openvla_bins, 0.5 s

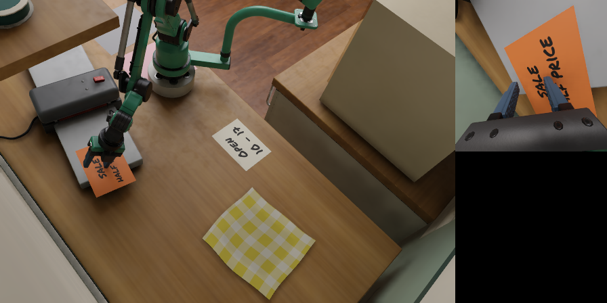R -331 29 978, -53 53 66, 80 4 60, 40. Camera 947, 14 -51 -85

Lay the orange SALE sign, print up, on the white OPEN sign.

151 121 118 124 91 144 96
